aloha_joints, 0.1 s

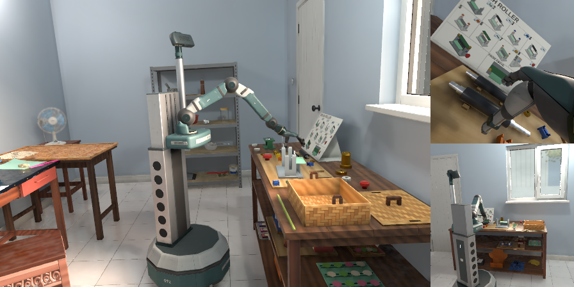R joints -29 52 89 -10 10, 662 355 83, 14 19 -97, 91 35 20, 96, tips 15 -12 123, 24 105 124, 6 106 125. Torso joints 608. Base. Camera 1027 -1706 543, -41 89 -20, 91 40 -5
[-0.504, 0.904, 1.559, -0.182, 0.169, 1.00, 0.015, -0.012, 0.123, 0.024, 0.105, 0.124, 0.006, 0.106, 0.125, 0.608, 0.000, 0.000, 0.000]

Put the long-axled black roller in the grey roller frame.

[-0.504, 0.911, 1.557, -0.187, 0.170, 0.81, 0.015, 0.001, 0.124, 0.024, 0.090, 0.125, 0.006, 0.093, 0.125, 0.608, 0.000, 0.000, 0.000]
